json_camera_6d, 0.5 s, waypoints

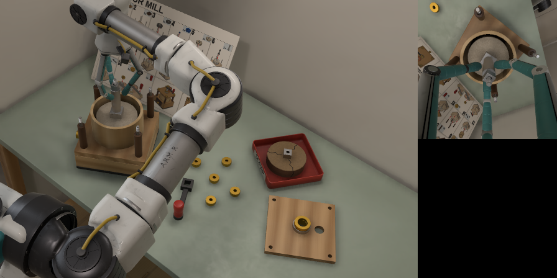R -235 -123 1513, -7 67 74, -100 -10 0, 27, tips 0 -19 199, 19 9 199, -18 9 199. Camera 1272, 7 -67 -74
{"arm": {"position": [-0.235, -0.123, 1.513], "rotation": [-0.068, 0.732, -0.678, -0.995, -0.096, -0.004], "gripper": 0.027, "thumb": [0.000, -0.019, 0.199], "index": [0.019, 0.009, 0.199], "middle": [-0.018, 0.009, 0.199]}}

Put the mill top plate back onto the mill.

{"arm": {"position": [-0.197, -0.162, 1.445], "rotation": [-0.140, 0.724, -0.676, -0.988, -0.151, 0.044], "gripper": 0.061, "thumb": [0.000, -0.037, 0.199], "index": [0.032, 0.019, 0.200], "middle": [-0.033, 0.019, 0.199]}}
